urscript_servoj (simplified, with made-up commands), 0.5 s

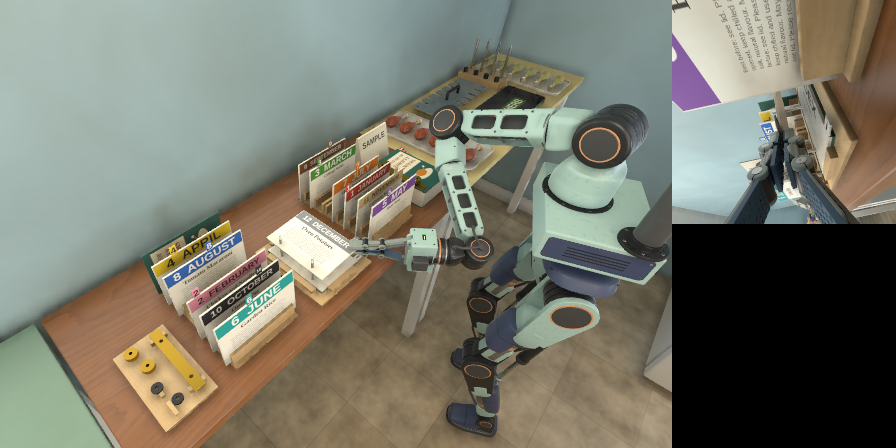R joints 27 105 43 131 141 102 19, 477 230 57, 96 27 -3, -2 -6 -100, 3. Torso joints 430. Base. Camera 317 851 744, 24 -68 -69, -94 -35 2
servoj([0.4750, 1.8411, 0.7438, 2.2826, 2.4653, 1.7768, 0.3367])
rq_move(250)
set_torso([0.430])
set_base([0.000, 0.000, 0.0000])

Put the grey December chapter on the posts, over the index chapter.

servoj([0.4591, 1.8525, 0.7369, 2.2566, 2.5199, 1.7591, 0.2926])
rq_move(222)
set_base([0.000, 0.000, -0.0001])
